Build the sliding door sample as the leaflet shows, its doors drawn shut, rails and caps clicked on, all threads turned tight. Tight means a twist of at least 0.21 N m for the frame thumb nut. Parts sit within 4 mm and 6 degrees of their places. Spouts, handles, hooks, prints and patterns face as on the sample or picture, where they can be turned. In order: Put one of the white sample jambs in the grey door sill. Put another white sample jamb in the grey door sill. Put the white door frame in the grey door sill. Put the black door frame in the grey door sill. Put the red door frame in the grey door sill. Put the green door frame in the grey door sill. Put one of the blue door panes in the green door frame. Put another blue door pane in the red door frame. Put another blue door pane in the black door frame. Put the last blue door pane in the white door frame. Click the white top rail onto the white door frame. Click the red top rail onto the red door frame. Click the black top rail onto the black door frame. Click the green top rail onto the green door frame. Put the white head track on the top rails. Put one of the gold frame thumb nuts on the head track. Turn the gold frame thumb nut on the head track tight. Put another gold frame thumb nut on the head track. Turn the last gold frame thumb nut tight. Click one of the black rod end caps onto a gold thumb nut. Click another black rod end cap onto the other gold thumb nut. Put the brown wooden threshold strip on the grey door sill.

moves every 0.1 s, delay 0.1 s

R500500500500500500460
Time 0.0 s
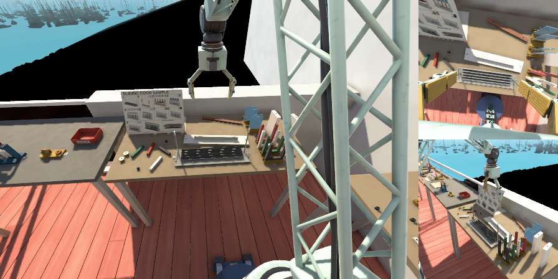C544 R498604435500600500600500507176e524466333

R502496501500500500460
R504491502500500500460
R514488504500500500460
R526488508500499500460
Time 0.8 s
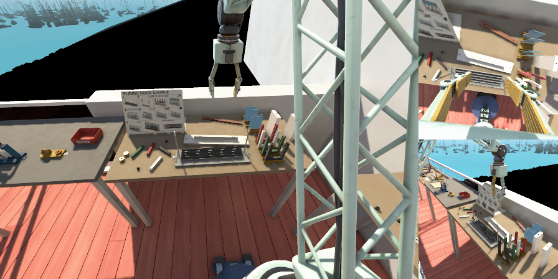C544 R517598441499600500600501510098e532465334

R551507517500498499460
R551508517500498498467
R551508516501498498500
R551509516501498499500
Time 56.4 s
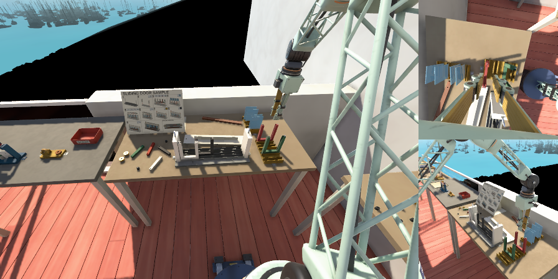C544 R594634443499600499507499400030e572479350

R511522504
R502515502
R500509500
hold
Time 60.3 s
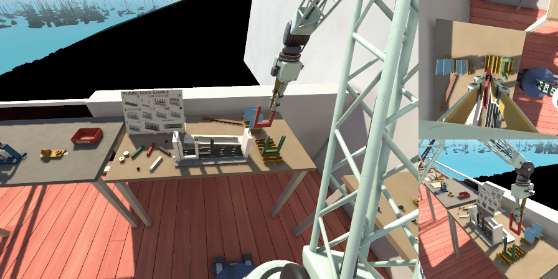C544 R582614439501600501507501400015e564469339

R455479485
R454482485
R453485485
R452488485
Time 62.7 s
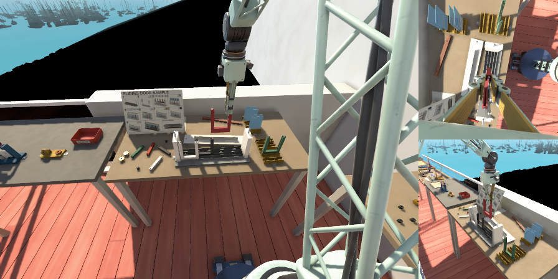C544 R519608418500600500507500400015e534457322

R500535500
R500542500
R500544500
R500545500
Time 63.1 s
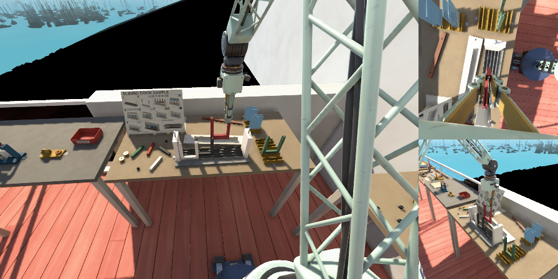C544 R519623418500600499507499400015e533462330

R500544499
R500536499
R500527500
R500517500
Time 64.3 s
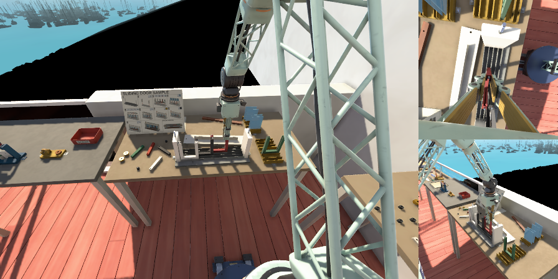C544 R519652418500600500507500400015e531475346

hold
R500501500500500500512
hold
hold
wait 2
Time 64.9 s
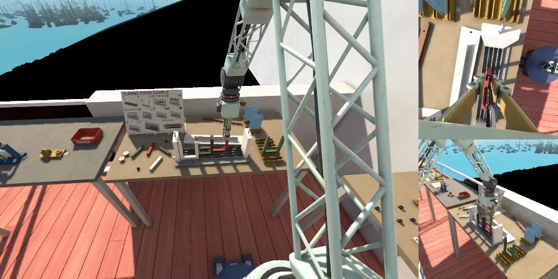C544 R519652418500600500507500400027e531475346

hold
hold
hold
hold
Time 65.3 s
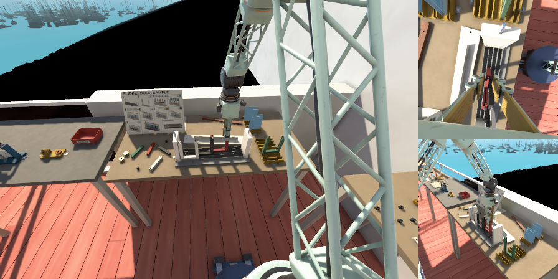C544 R519652418500600500507500400027e531475346

hold
R500493500
R500485500500500500503
R501474500
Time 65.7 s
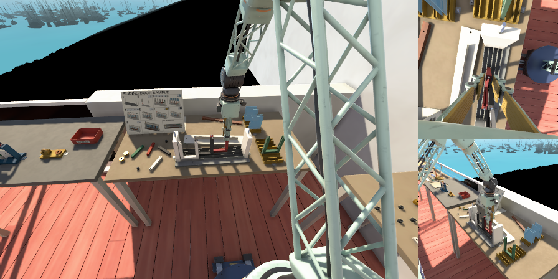C544 R519651418500600500507500400027e531474346

R502466500
R511462499
R521463499
R535470500
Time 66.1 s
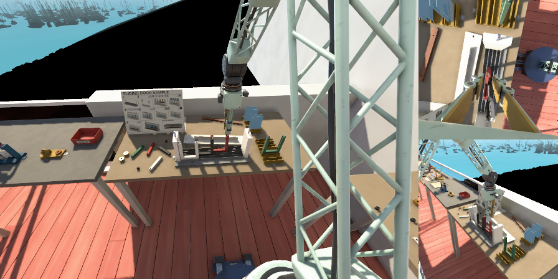C544 R521637418500600501507501400030e533467337

R544478500
R550487500
R551493499
R552497499
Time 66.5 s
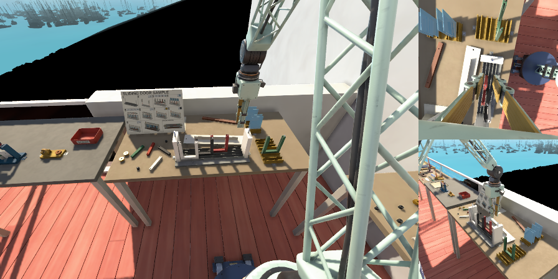C544 R539627418499600500507501400030e543462331

R553498499
R552501500
R552503499
R552505499
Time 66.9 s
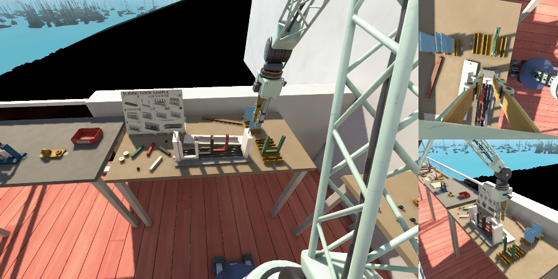C544 R562626418498600500507500400030e555462331

R552506499
R551510499
R549514499
R544519500
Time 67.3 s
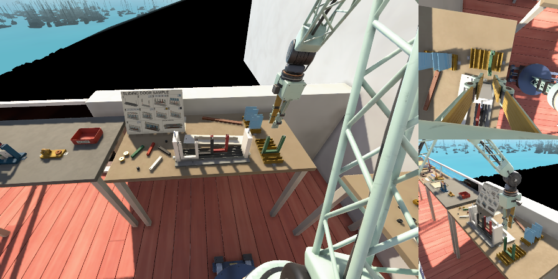C544 R584628417498600500507500400030e567464332

R537524500
R523525500
R510522499
R502516499
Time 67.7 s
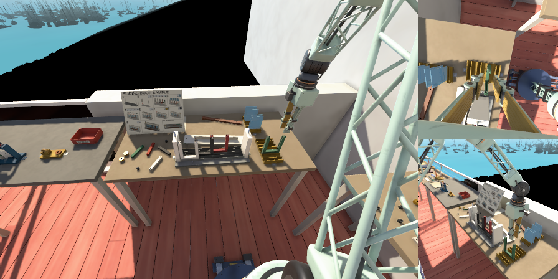C544 R600638417498600500507500400030e577470337

R500509500
R499503500
hold
hold
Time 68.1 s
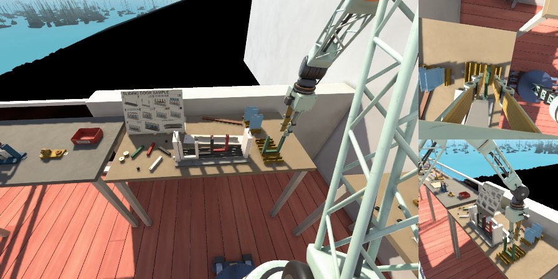C544 R601642417499600500507500400030e577472340

hold
hold
R500505500
R500510500
R500513500
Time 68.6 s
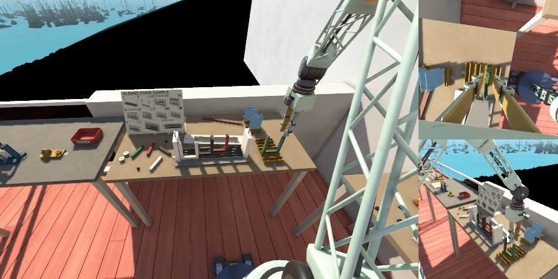C544 R601643417500600500507500400030e577472340

R500514500
R500515500
R500515500
R500512500
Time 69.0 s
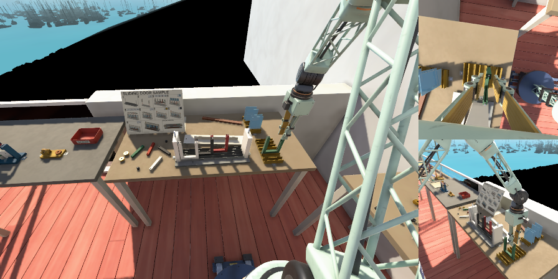C544 R601649417500600500507500400030e578475344

R500509500
R500505500
hold
hold
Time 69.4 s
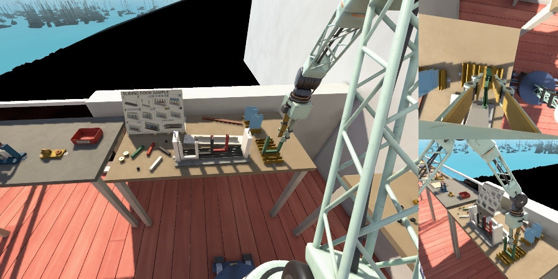C544 R601653417500600500507500400030e579477346

R500499499500500499470
hold
hold
hold
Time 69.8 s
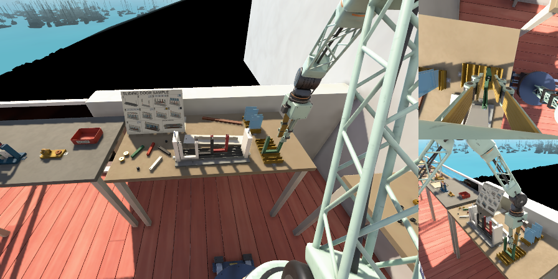C544 R601653417500600500507500400030e579477346

hold
hold
hold
hold
R500493500
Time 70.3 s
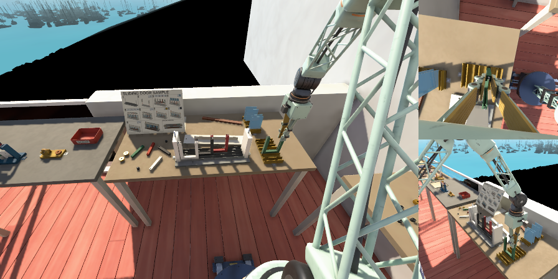C544 R601653417500600500507500400015e579477346

R500484500
R499471500
R498461501
R496452500
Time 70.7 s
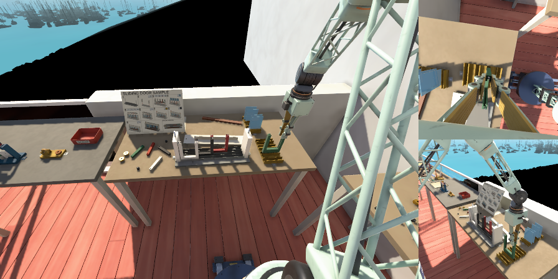C544 R601646417501600500507500400015e577473342

R493448501
R488448502
R483449503
R478451504
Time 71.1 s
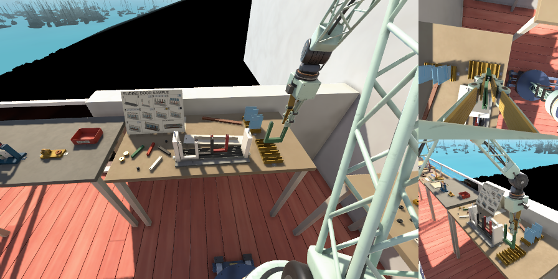C544 R597624418501600500507500400015e572464330

R473454504
R467458505
R461463505
R457469506
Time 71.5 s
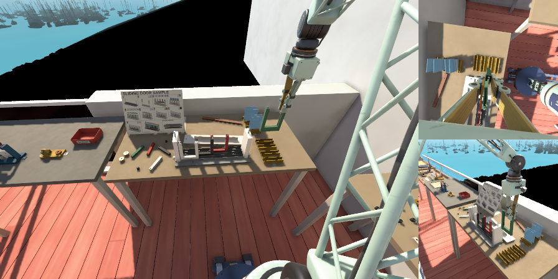C544 R586603419501600500507500400015e564457321

R453474507
R450479508
R449484507
R449495507
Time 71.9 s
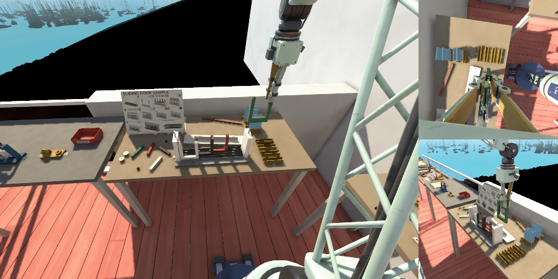C544 R565591422502600500507500400015e554454317

R451507507
R462524506
R475536504
R488537502
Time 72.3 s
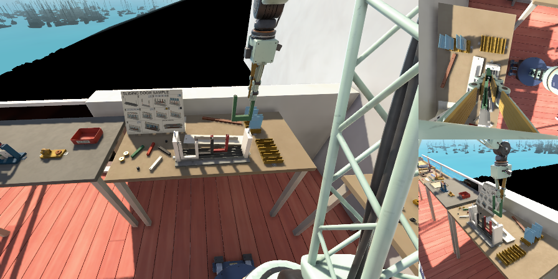C544 R545594424503600499507499400015e546455320

R496528501
R500517500
R500510500
hold
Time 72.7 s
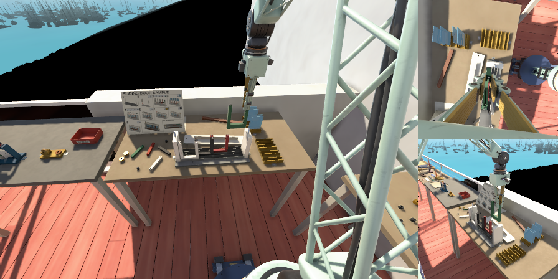C544 R542606425501600500507500400015e545459325

hold
hold
R500500500
hold
hold
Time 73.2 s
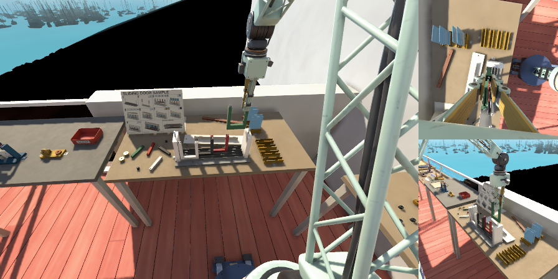C544 R542607425501600500507500400015e545459326

hold
R499506500500499501500
R498514500
R498526500
R499535500
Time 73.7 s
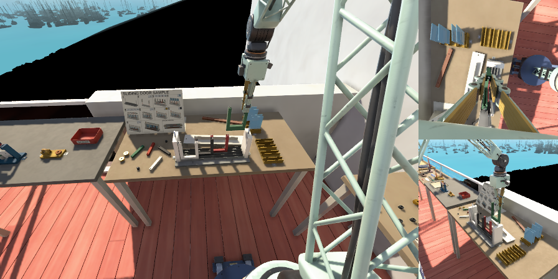C544 R541610425500600500508500400015e545460327

R500543501
R500545500
R500545500
R500543499
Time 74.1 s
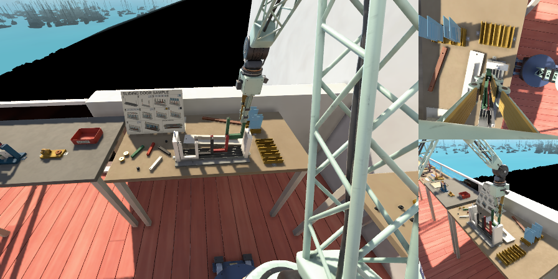C544 R541629425500600499508499400015e544466337

R500535500
R500527500
R500518500
R500513500
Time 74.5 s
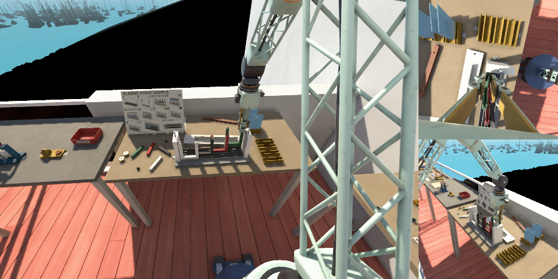C544 R541645425500600500508500400015e544473346

R501509500
R501509500
R501509500
R501508499
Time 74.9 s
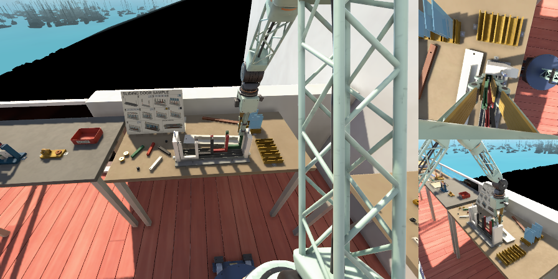C544 R542650425500600500508500400015e544476349

R501504499
R500501500
hold
hold
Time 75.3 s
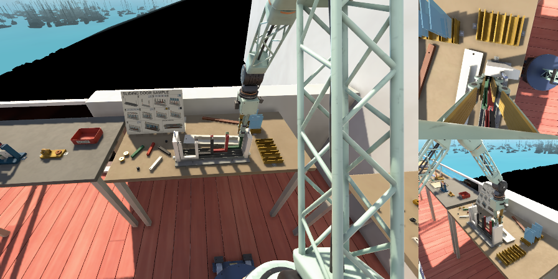C544 R542652425500600500508500400015e544476350

R500501500500500500512
hold
hold
hold
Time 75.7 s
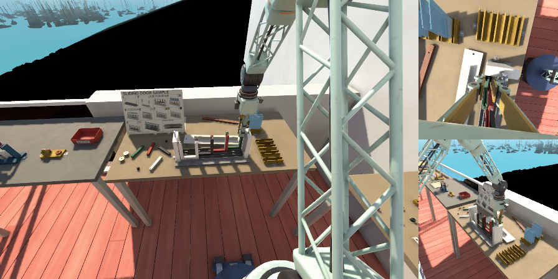C544 R542652425500600500508500400022e544477350

hold
hold
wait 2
R500493500
R500484500500500500540
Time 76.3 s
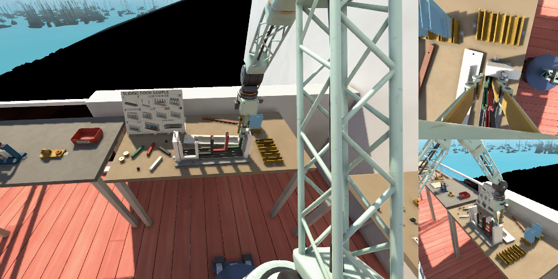C544 R542652425500600500508500400027e544477350

R500472500500500500540
R500464500500500500540
R501455501500499500540
R503450504500497500540
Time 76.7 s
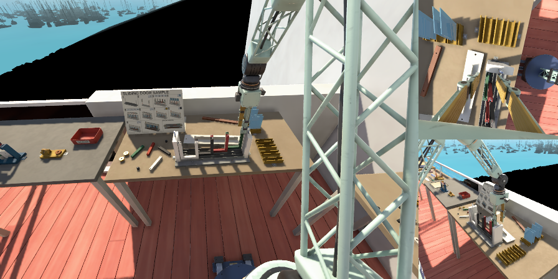C544 R542639425500600500508500400060e544471343

R506451508499492500530
R509456512499489500500
R512469517499486500500
R514482519499483500500
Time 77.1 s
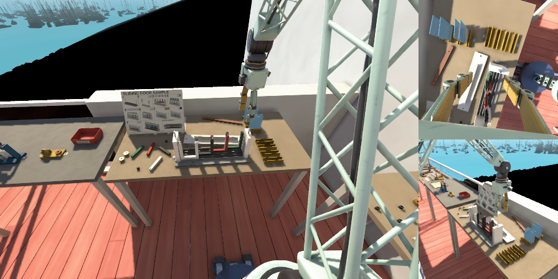C544 R545618429500600501521501402097e546464334

R515495520499482500500
R515503520500482500500
R515507520501482500500
R515510520501482499500
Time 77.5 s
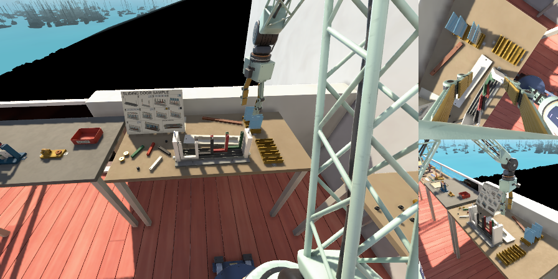C544 R551616438499600500547500412097e549467338

R514510519501482499500
R514510519501482499500
R515510520501482500500
R515510519501482500500
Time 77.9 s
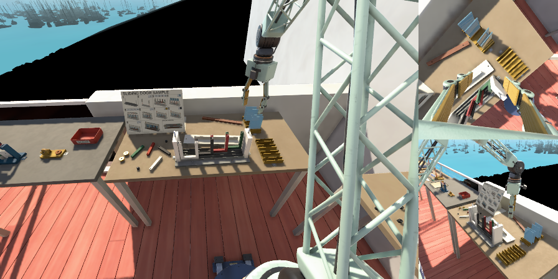C544 R557620446500600499570500429097e552473346

R515510520501483499500
R514510519501483499500
R514510519501482500500
R514510519501482500500
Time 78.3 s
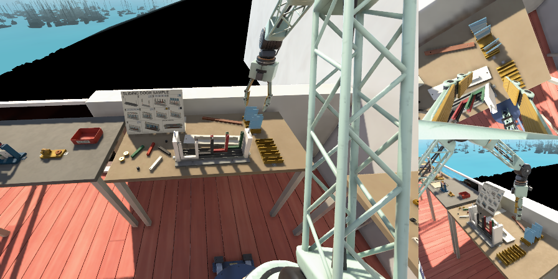C544 R564625455500600499587500451097e556480353

R514510520501483499500
R514511520501483499500
R514511519502482500500
R514512519502482500500
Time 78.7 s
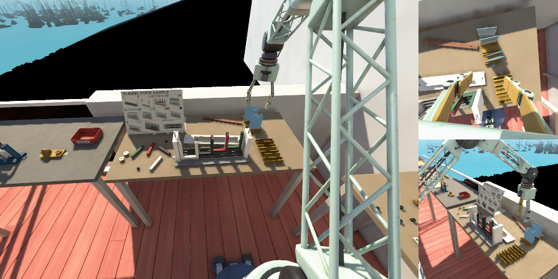C544 R570629464500600499597500477097e559488361

R515515519501483500500
R514519519501483499500
R513526518501484499500
R510531515502486500500
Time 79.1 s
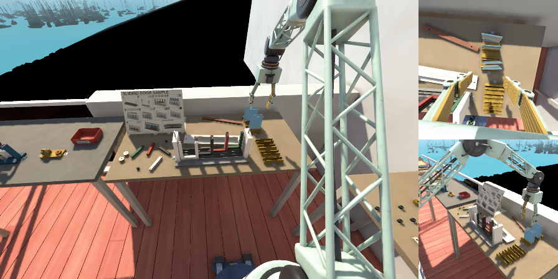C544 R576636472500600499600500505097e563497368

R508532510502491500500
R504524504
R500515501
R500509500501500499500
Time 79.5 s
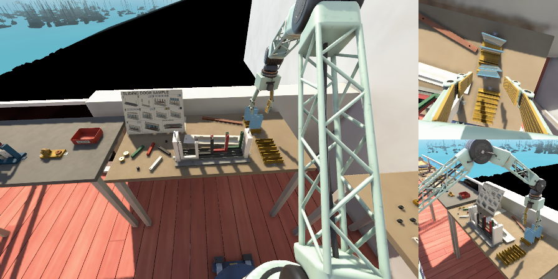C544 R579648476499600499599501516097e566505375

hold
hold
hold
hold
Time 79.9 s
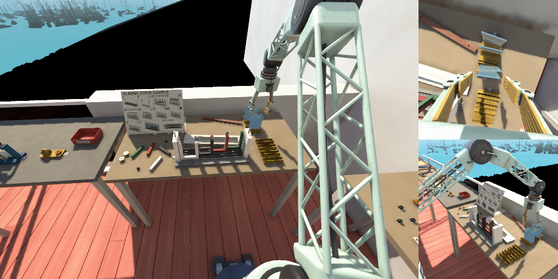C544 R579650476500600500599500516097e565506375

hold
R500505500
R500510500
R500513501
R500512500
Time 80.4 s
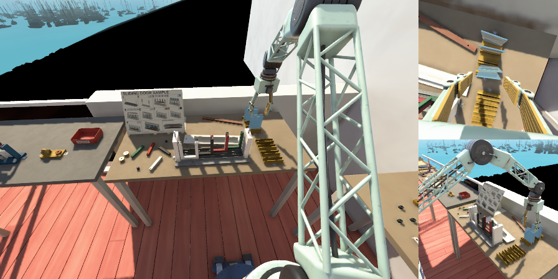C544 R579653476500600500599500516097e565507376

R500511500
R500511500
R500511501
R500511500
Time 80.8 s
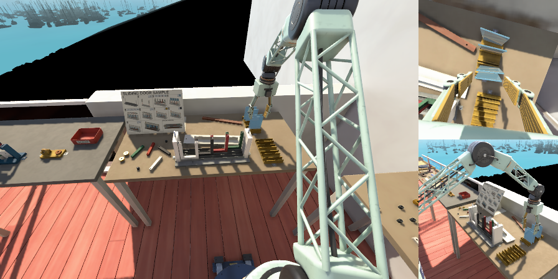C544 R579658476500600500599500516097e565510377

R500510500
R500508500
hold
hold
